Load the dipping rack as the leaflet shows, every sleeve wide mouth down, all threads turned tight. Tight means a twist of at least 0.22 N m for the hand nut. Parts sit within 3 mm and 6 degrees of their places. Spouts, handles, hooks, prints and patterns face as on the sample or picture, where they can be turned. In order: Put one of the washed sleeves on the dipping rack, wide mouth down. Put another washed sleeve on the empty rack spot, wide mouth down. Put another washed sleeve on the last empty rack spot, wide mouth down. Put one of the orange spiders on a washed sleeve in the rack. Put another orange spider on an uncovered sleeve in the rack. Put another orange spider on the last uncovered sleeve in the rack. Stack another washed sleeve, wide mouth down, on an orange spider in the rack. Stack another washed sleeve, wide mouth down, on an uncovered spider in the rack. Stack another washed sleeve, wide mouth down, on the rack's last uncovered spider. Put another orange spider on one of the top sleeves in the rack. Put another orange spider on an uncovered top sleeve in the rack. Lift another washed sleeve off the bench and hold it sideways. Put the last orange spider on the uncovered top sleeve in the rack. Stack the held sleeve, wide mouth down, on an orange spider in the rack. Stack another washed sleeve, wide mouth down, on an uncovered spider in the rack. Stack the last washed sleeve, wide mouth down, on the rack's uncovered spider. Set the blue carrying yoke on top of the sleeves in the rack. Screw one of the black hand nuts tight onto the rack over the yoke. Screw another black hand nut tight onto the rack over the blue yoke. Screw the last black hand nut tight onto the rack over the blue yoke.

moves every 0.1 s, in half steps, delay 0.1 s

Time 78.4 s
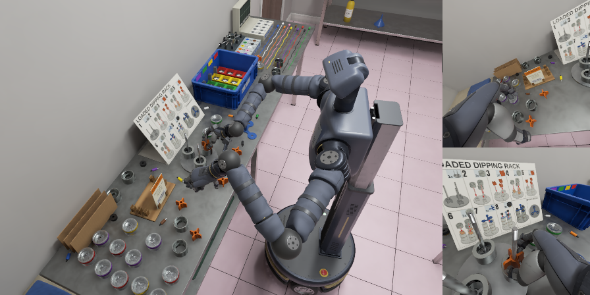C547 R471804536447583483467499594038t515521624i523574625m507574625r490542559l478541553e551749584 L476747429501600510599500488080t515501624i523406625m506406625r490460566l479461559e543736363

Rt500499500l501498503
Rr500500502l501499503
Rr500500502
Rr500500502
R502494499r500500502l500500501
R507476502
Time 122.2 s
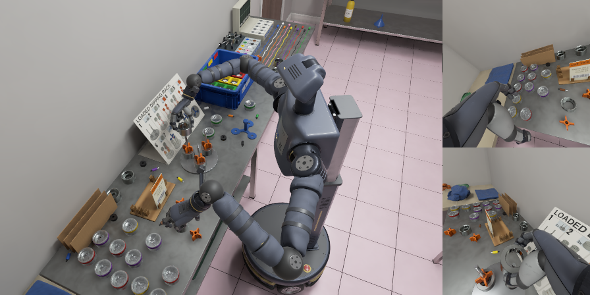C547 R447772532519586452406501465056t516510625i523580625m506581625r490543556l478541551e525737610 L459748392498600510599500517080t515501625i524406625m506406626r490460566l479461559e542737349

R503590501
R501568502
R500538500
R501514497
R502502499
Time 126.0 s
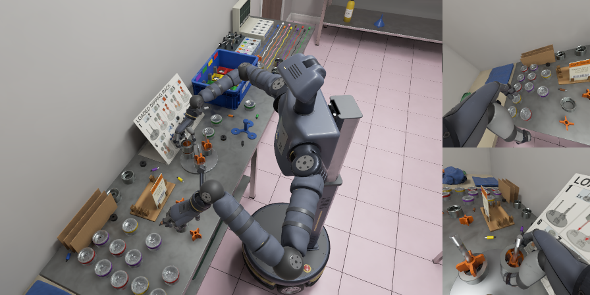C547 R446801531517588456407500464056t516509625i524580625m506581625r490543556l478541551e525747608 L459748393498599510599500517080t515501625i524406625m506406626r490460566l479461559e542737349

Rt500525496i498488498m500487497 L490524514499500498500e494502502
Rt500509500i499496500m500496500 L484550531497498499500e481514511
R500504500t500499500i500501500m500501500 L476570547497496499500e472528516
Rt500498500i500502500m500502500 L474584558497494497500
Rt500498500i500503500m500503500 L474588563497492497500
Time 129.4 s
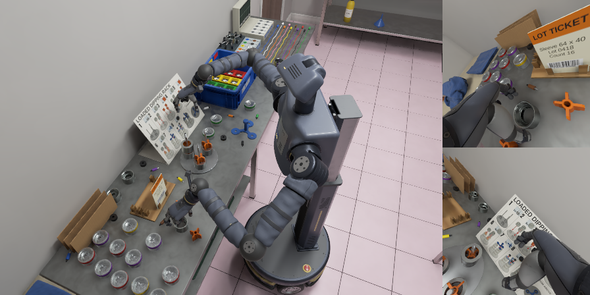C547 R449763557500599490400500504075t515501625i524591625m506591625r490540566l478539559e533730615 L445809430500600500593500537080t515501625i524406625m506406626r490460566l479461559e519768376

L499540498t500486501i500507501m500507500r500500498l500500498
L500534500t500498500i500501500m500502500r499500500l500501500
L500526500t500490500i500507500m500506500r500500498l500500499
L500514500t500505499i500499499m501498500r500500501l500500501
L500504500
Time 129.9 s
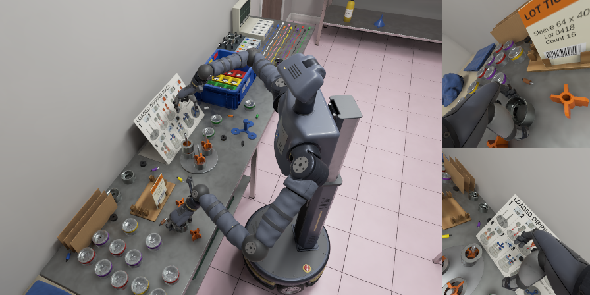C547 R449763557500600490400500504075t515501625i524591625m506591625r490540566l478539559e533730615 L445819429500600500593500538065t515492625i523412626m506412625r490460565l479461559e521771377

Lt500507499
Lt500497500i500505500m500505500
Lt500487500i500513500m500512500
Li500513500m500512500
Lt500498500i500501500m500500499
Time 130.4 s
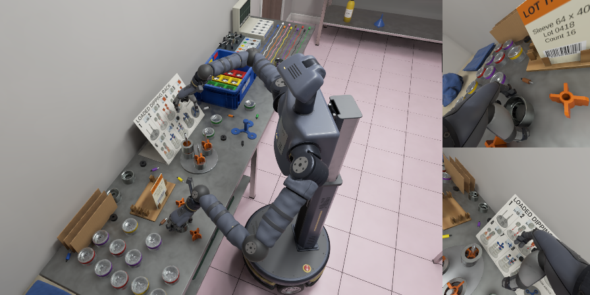C547 R449763557500600490400500504075t515501625i524591625m506591625r490540566l478539559e533730615 L445820429500600500593500538061t515492624i524416625m507416626r490460566l479461559e521772377

Lt501487499i499505500m500503499r500500498l500500499
Lt502474497i499511499m499509498r500500497l501500497
Lt502468494i499515498m499513497r500500497
Li499516498r500500497l501499497
Lt502467493i499519497m500516496r500500497
Lr500500497l500500498
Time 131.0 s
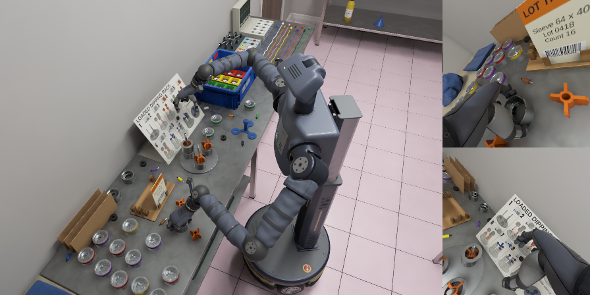C547 R449763557500600490400500504075t515501625i524591625m506591625r490540566l478539559e533730615 L445820429500600500593501538056t515489624i524417625m506418625r490460562l479460556e521772377

Lr500500497l500500498
Rt500498500i500503500m500503500 L500494500l500500498
R497498492492502496500 L500470500t503468493r500499497l500499498
R490494484482504492500 L500444500503498501500
R486492478473504489500 L503434503510496511500e501480480
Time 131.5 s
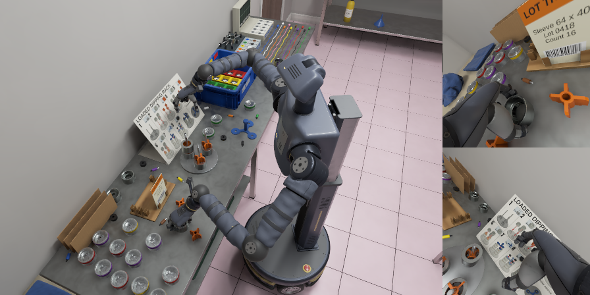C547 R449763556502599486400503505079t515500625i524594625m506594625r490540566l478539559e532730614 L445816429500600500593500538056t515489625i524418625m506418625r490460558l479460553e521770376

R484492472469506486500 L506440506518496519500r499499499l500499499
R482492468467506486500 L508446516524496525500
R482490468466506487500 L508452527527496528500
R482490468465506485500 L509454537527496528500t504467493i497519497m500515497r500498499
R481492471467506484500 L511452547527498528500
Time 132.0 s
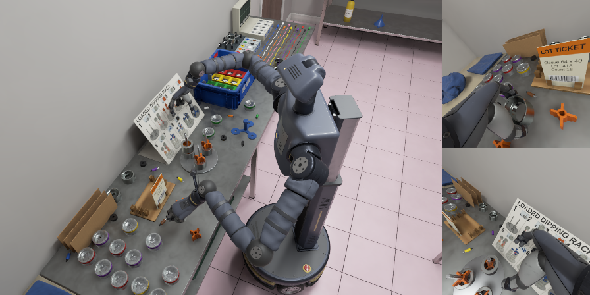C547 R444761547513590457402517507080t515499625i524594625m506594625r490540566l478539559e526732611 L445802434479596519590511543056t515489624i524418625m506418625r490459557l478458551e527770371

R481494471467506484500e481504490 L510452556525500529500
R482494468467506484500 L510454562525500529500
R482492468466506487500 L507454568525502529500
R482494468466506487500 L506452570525504529500e498528529
R482494468467506486500 L503450573525504529500e494528532
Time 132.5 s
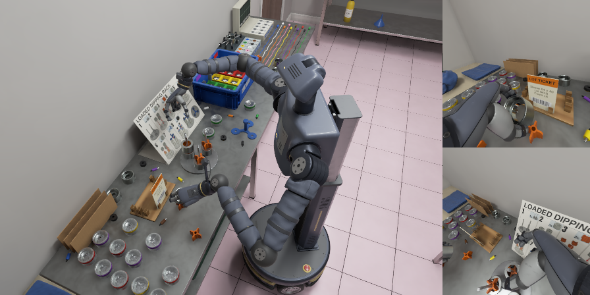C547 R439758537521569431406533504080t515499625i524594625m506594625r490540566l478539559e521735608 L447789451456580540585524546056t515489625i523418625m506418625r490457556l478458551e529777376

R482494468467506484500 L499450575525506529500e495530540
R482494468465506485500 L497450573525508529500e496530542
R484494467465506485500 L493450570527510527500e493526541
R484494467467506486500 L488450566527512527500e493522539
R483496466467506486500 L481446560527514527500
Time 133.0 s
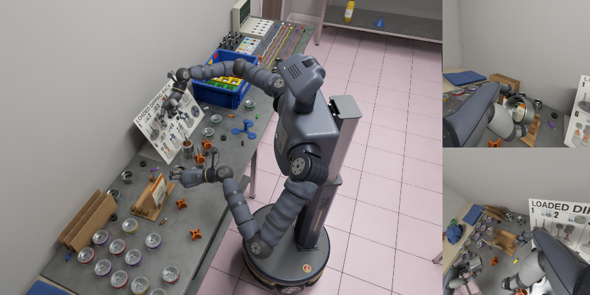C547 R435756529525544414411545497080t515499625i524594625m506594625r490540566l478539559e517739605 L445776470442557558581534548056t515489625i523418625m506418625r490457556l478458551e527784385

R483496466467506484500 L476446551526516525500
R483496466467506484500 L473446542526516525500
R485494463465506485500 L467446533525518523500
R485494463465508485500 L465446526526520520500e484500521
R485496463467506484500 L461444516528520518500e481496519
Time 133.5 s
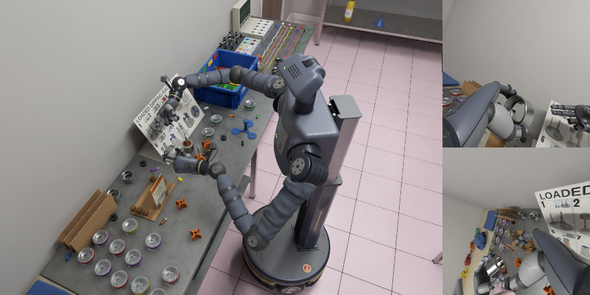C547 R430753519524511404417555486080t515499625i524594625m506594625r490540566l478539559e513747600 L438761484443528577580541545056t515489625i523418625m506418625r490457556l478458551e525787394

R485494465467506486500 L460448508525520516500e484496521
R485494463467506486500 L468458505521518512500
R485494463467506484500 L479470501515512507500
R486496462467506484500 L491480499508506504500
R488496466467506486500
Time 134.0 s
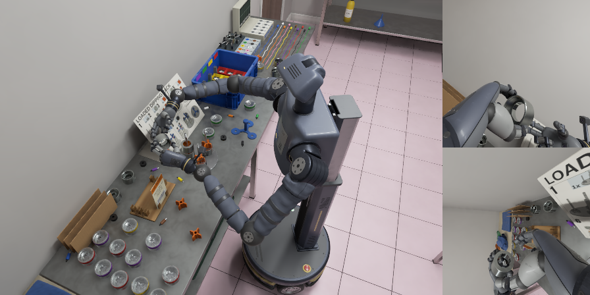C547 R425751509518478404425560472080t515499625i524594625m506594625r490540566l478539559e510756593 L429749488455504589582542540056t515489625i523418625m506418625r490457556l478458551e521786399

R490496472475506490500
R493496479483504493500
R497496491490502497500
hold
hold
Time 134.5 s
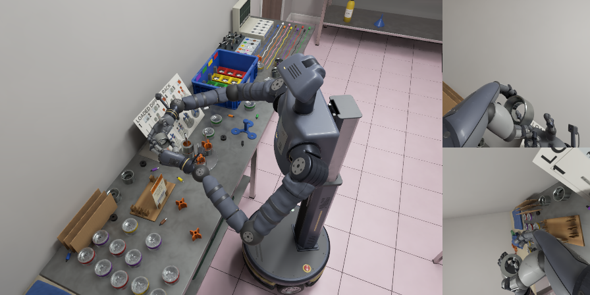C547 R422749503511458410428559463080t515499625i524594625m506594625r490540566l478539559e509763587 L429748487455503589582542540056t515489625i523418625m506418625r490457556l478458551e521786399

hold
hold
L500498500
R504498499
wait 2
L502498499
hold
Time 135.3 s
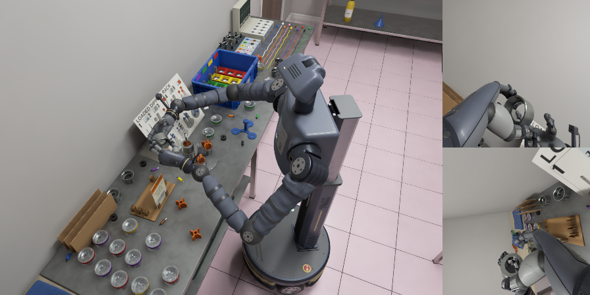C547 R422749503511458410428559463080t515499625i524594625m506594625r490540566l478539559e509763587 L429748487455503589582542540056t515489625i523418625m506418625r490457556l478458551e520786399

R503498497
R508496482499498498500e496494499
R514496463499496498500t500503500i500496500m500496500e492496496
R518496455i500498500m500498500e494500494
R520498456t500514501i500493501m500493500r500500498l501500498
R518496466t500501500i500499500m500499500r500500501l501500500
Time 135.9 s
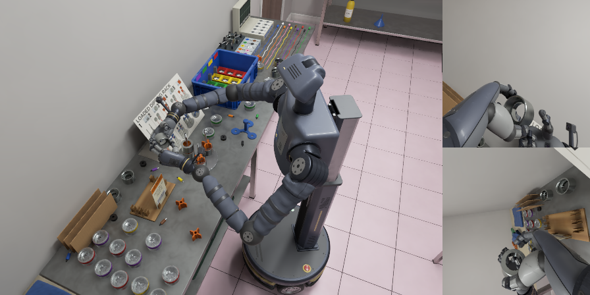C547 R426748494512457410429560462071t515505625i524591626m506591625r490540565l478539559e508763586 L429748487455503589582542540056t515489625i523418625m506418625r490457556l478458551e520786399

R515498476t500509500i500494500m500494500r500500499l500500499
R509498488t500495499i500501499m500501500r500500501l500500501
Rm500502500
R502500499i500503500
Rt500503500i500495500m500495500
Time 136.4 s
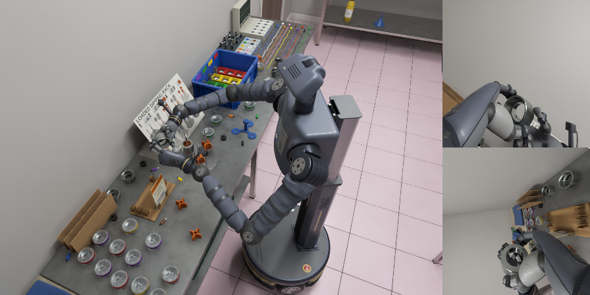C547 R428748491512457410429560462070t515505625i524589625m506590625r490540566l479539559e508763586 L429748487455503589582542540056t515489625i523418625m506418625r490457556l478458551e520786399

Rt500512500i500487500m500488500
Rm500488500
Rt500499500i499500500m500500499
Rt501510500i499497500m500496499r500500499l500500499
Rt501523497i499490499m500490498r500500497l500500497
Rt502531494i499485498m500485497l501500497
Ri499485498r500500497
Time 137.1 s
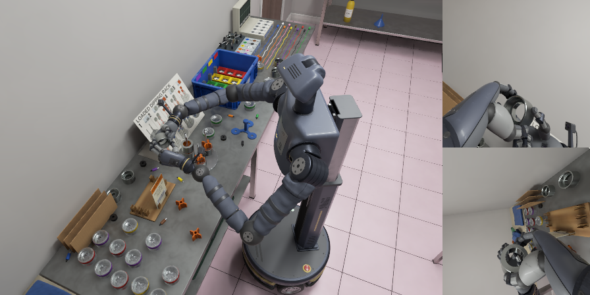C547 R428748491512457410429560462057t515512625i524583625m506584625r490540564l479539558e508763586 L429748487455503589582542540056t515489625i523418625m506419625r490457556l478458551e520786399

Rt502531493i499481497m499481496r500500497l501501498
Rl500500498
Rr500500497l500500498
Rt502532493i498482498m500482496l500500498 Lt503474496i499514499m500511499
Rr500501497l500501498 Lt501491500i500505500m500504500
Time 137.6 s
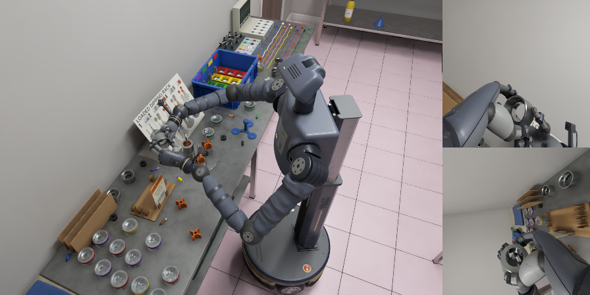C547 R428748491512457410429560462056t515512624i524582625m506583625r490540560l479540554e508763586 L429748487455503589582542540056t515489625i523418625m506419625r490457556l478458551e520786399

Lt500501500i500499500m500499500
Lt500502500i500498500m500498500
Rr499501499l500501498 Lt500502500i500496500m500496500
Lt501503500i500495500m500496500
Lt501510500i500489500m500489500r500502503l500501501
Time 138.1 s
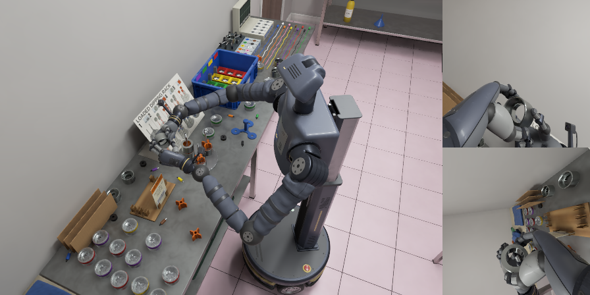C547 R428748491512457410429560462056t514512624i524582625m506583625r490541557l478541552e508763586 L429747487455503589582542540064t514494625i523415625m506415626r490457556l478458551e520786399

Rr500501499 Lt501510499i500492500m500491500r500503504l501502505
Lt500505500r500500505l500501504
Lr500501503l500501503
Lt500498500r500500502l500500502
Lr500500502
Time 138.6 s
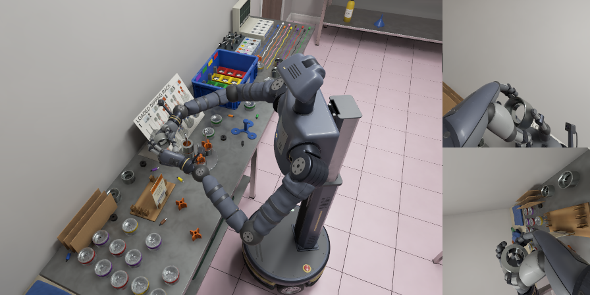C547 R428748491512457410429560462056t514512624i524582625m506583625r490542556l478542551e508763586 L429748487455503589582542540080t515501624i523406625m506406626r490459563l478460557e520786399

L502500499r500500502l501500502
Rt505532493r500501499 Lr500500502
Lr500500502l500500502
Lr500500502
R501498502 L504500494
R494498513501498504500 L515498476r500501501l501501501
R490498525507496508500 L522496456
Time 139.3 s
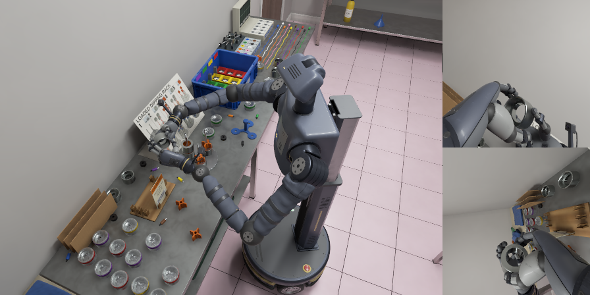C547 R428748491512457410429560462056t515512624i524582625m506583625r490543556l478542551e508763586 L430748486455503589582542540080t515501624i523406625m506406626r490459565l478460559e522786397

R492496526514494516500 L525494446489500493500
R501498525519490523500 L525494446476498487500
R509500526522488526500 L522492443469498484500e483392389
R515502531523488528500 L519494440467498480500e489382400
R521502535523488528500 L517494434467496480500e502384412
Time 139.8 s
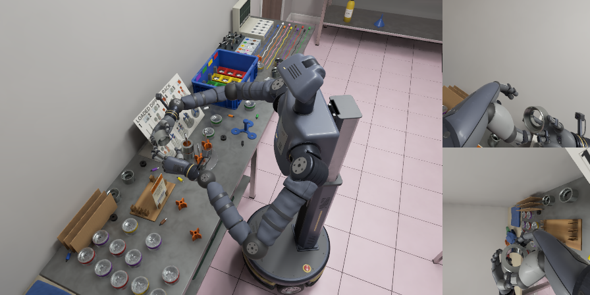C547 R428749498526475407422552464056t515512624i524582625m506583625r490543556l478542551e507759588 L435747472455523586585540534080t515501624i523406625m506406626r490460566l479461560e521766373

R528504537522488526500 L518496432467498480500e513390425
R534504537522488526500 L518496426467498480500e523394434
R539504537522488526500 L516494422467498480500e532402442
R541506538524488525500 L518494419467498480500e536410453
R545510541524488525500 L520496420467498480500e541422460
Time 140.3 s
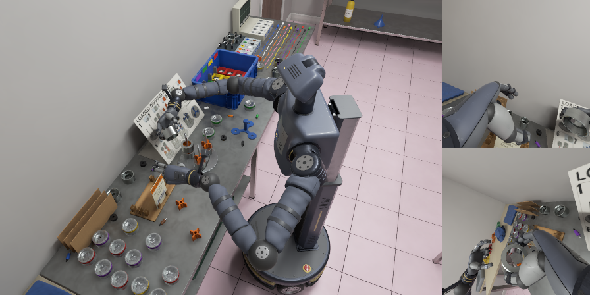C547 R435752507538500408415540465056t515512624i524582625m506583625r490543556l478542551e510755594 L439747454459552575590534526080t515501624i523406625m506406626r490460566l479461560e526744358

R547510543522488526500 L521496418469498479500
R551510541522486526500 L523496417469498479500
R551510541522486526500 L525498415467498480500
R550512539522488526500 L525498415467498480500
R550512539522488526500e543470536 L525498417468500477500
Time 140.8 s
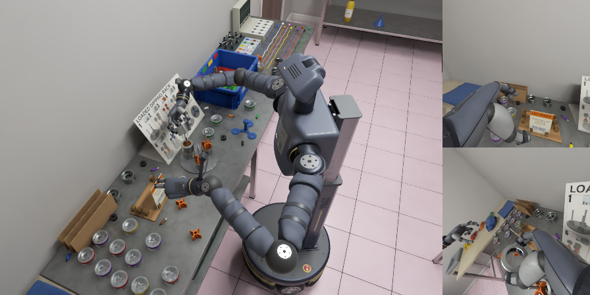C547 R448756519545530416411527462056t515512624i524582625m506583625r490543556l478542551e520750604 L445748430469578554595523520080t515501624i523406625m506406626r490460566l479461560e538728349

R550512537524486525500t502532493 L528498418468500477500
R547512536524486525500 L530498417467498480500
R546512532522486526500 L530498417467500480500
R542512529522486526500 L529498421469500479500
R539512526524488525500 L527496428472500480500
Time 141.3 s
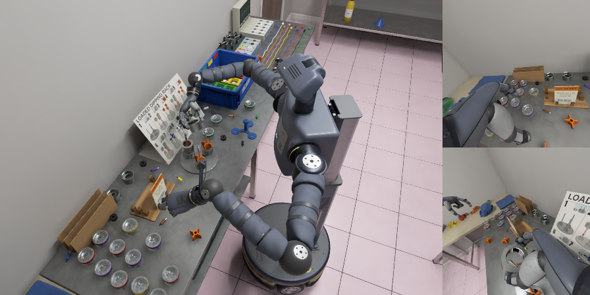C547 R461761529543558431411514456056t514511624i524582625m506583625r490543556l478542551e531743612 L453748407486595528598510516080t515501624i523406625m506406626r490460566l479461560e546723346

R533512522523488523500 L520498444477498483500
R530512519521486524500 L514498461483498489500
R522512513522486526500 L508500480490500495500
R516518509521486524500
R510538503517490517500
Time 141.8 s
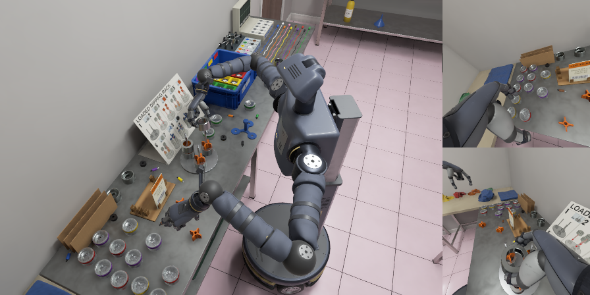C547 R470766536534580450415503447056t514511624i524581625m506583625r490543556l478542551e540737616 L459748393498599511599500516080t515501624i523406625m506406626r490460566l479461560e548722346

R506564500510494511500 L500500500
R502584499
R500592500
R500576500t505533493
R502552499
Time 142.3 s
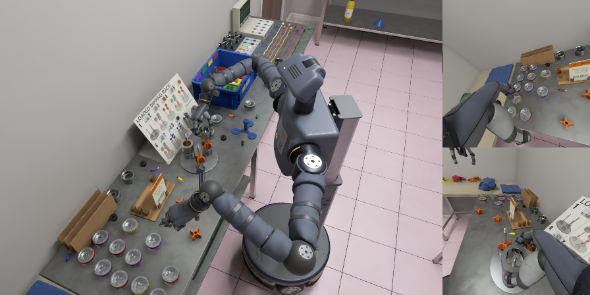C547 R471785536529587459418500443056t514511624i524581625m506583625r490543556l478542551e541739616 L459748393498599510599500516080t515501624i523406625m506406626r490460566l479461560e548722346

R502524499
R500506500
hold
hold
hold
Rt502533493m500484496
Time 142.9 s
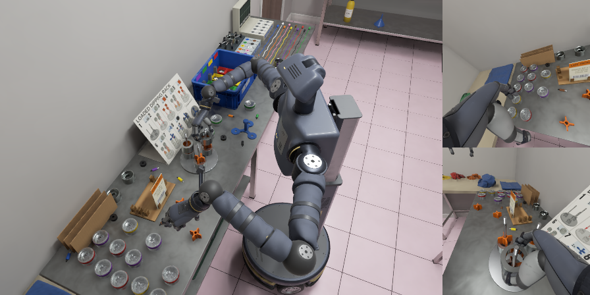C547 R471792536528587459418500443056t516511624i524581625m506583625r490543556l478542551e541742616 L459748393498599510599500516080t515501624i523406625m506406626r490460566l479461560e548722346

hold
R500496500
hold
R499496503
hold
R500496500
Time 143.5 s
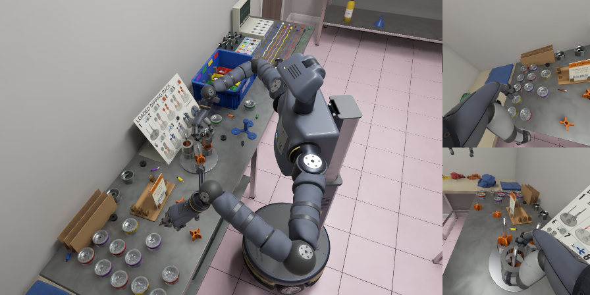C547 R471792537528587459418500443056t516511624i524581625m506583625r490543556l478542551e541742616 L459748393498599510599500516080t515501624i523406625m506406626r490460566l479461560e548722346

R502502499
R500508500503500501500
R500516500503500503500
R499522498
R502526499
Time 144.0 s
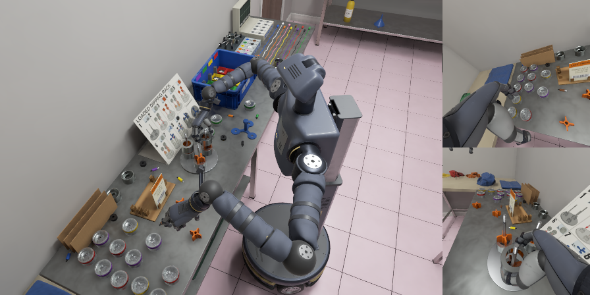C547 R470796536527588460418500443056t516511624i524581625m506583625r490543556l478542551e541743615 L459748393498599510599500516080t515501624i523406625m506406626r490460566l479461560e548722346

R500524500
R500518500t501533493
R500514500
R500508500
hold
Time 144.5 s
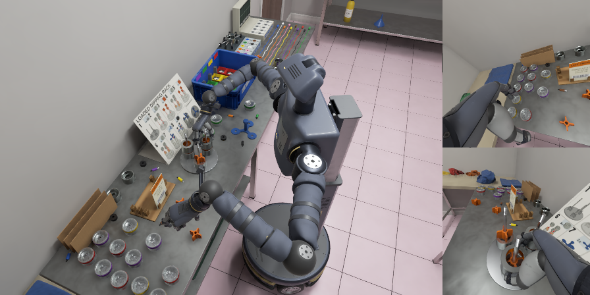C547 R470800536527588460418500443056t515511624i524581625m506583625r490543556l478542551e541745615 L459748393498599510599500516080t515501624i523406625m506406626r490460566l479461560e548722346

R500502500
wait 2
Rt501517498i499491499m500492499
Rt500499500i500499500m500499500
Rt500499500i500501500m500501500
Rt500498500i500503500m500503500
Rt500498500i500504500m500504500
Rt500492500i500508500m500508500r500499502l500499501
Ri500507500r500496503l500498505
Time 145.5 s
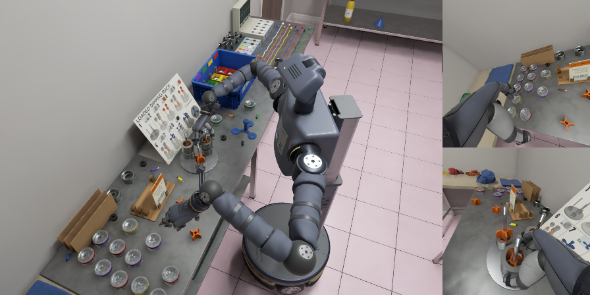C547 R470801536527588460418500443064t515507624i524585626m507587625r490543556l478541551e541745615 L459748393498599510599500516080t515501624i523406625m506406626r490460566l479461560e548722346

Rt500495500m500504500r500499505l500499504
Rt500499500r500499504l500499503
Rr500501505l501499504
Rt500501500l501499504
Rr500501503
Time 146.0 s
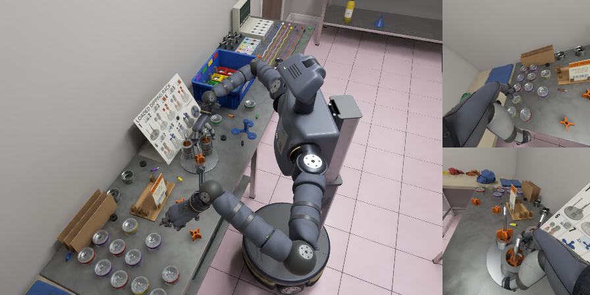C547 R471801536527588460418500443075t515501624i524591626m507592625r490541563l478539557e541745615 L459748393498599510599500516080t515501624i523406625m506406626r490460566l479461560e548722346

R499498503r500500502l500500502
Rm499500500
R500498500r500499501
hold
R499486503
R495464508500502500500
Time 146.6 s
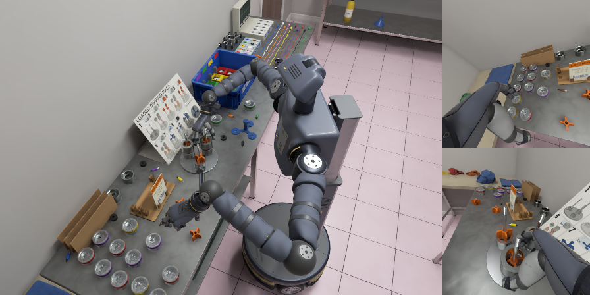C547 R470800537527588460418500443075t515501624i524591626m506592625r490540566l478539560e541745615 L459748393498599510599500516080t515501624i523406625m506406626r490460566l479461560e548722346

R488446515504510501500
R484440521512520504500
R476438528518528504500m501500500
R467440537519530506500
R459444545519530506500
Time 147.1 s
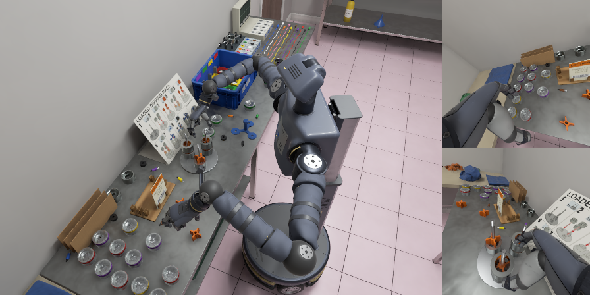C547 R465786542519592465410503457075t515501624i524591626m506592625r490540566l478539560e542738617 L459748393498599510599500516080t515501624i523406625m506406626r490460566l479461560e548722346

R452448549519530506500
R446448551519532506500t500498500i500503500m500503500
R445450554518532504500e474498492
R449450552518530504500e469498490
R450450550519528506500e469500490
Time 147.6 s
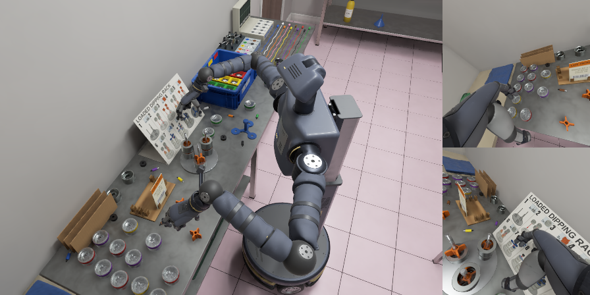C547 R451772557506597478401503486079t515500624i524594626m507594625r490540566l478539560e539736616 L459748393498599510599500516080t515501624i523406625m506406626r490460566l479461560e548722346

R457458541517526505500e466502487
R468468530514520503500
R483480519510512503500
R495492508
hold
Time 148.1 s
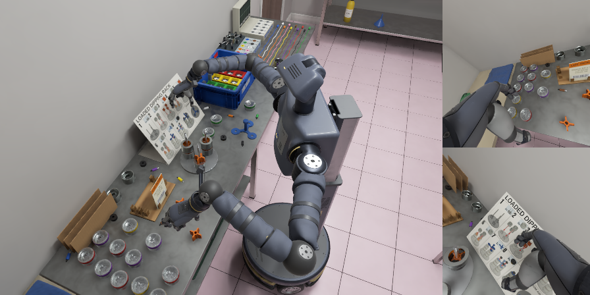C547 R443763566500599490400500504080t515500624i524594626m507594625r490540566l478539560e532736614 L459748393498599510599500516080t515501624i523406625m506406626r490460566l479461560e548722346

R500500500
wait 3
R500502500
hold
R500502500
hold
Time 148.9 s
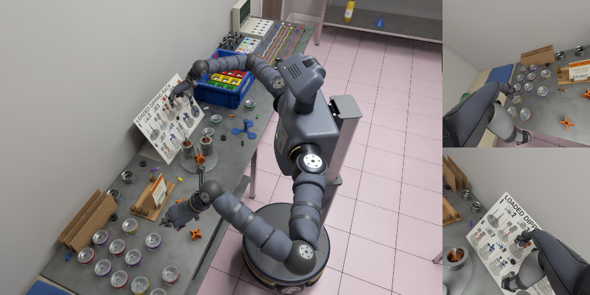C547 R443763566500599490400500504080t515500624i524594626m507594625r490540566l478539560e532736614 L459748393498599510599500516080t515501624i523406625m506406626r490460566l479461560e548722346

hold
B500500499
B500500494
B500500483
B500500469
R501500504 L499500504 B500500457
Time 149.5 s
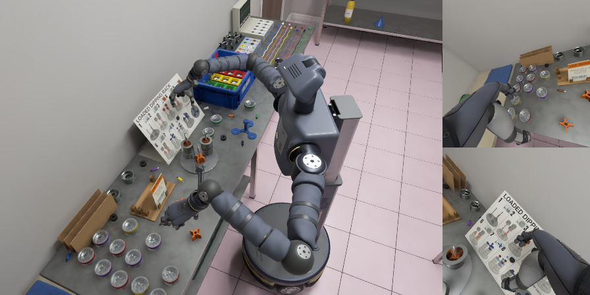C547 R444763568500599490400500506080t515500624i524594626m507594625r490540566l478539560e535736615 L457748395498599510599500514080t515501624i523406625m506406626r490460566l479461560e545722347

B500500447
R501500504 L499498504 B500500439
B501500432
R503500501 B501500427
B501500423
